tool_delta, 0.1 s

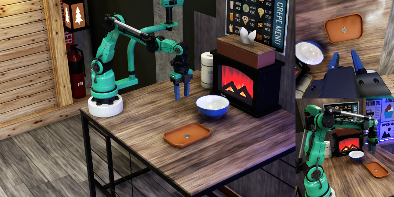R 90 783 1626, 0 100 0, -83 0 -56, 31. Camera 1694, -2 44 90, 100 4 0

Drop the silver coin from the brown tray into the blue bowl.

R522505547500500500500
